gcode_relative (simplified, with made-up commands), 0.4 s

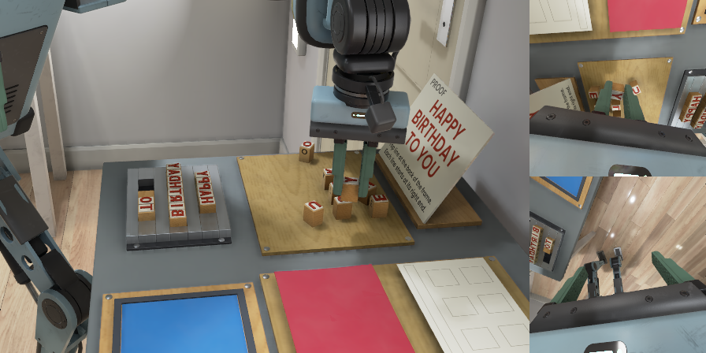R 387 -192 194, 0 0 -100, 0 -100 0, 110. L 646 172 73, 0 1 -100, -87 -49 0, 20. Base. Camera 963 -470 493, -50 71 -51, 81 59 4

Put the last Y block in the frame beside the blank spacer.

T2 G91 G1 X-70.4 Y-28.3 Z2.2 A-0.4 B0.2 C-44.9 S0.1
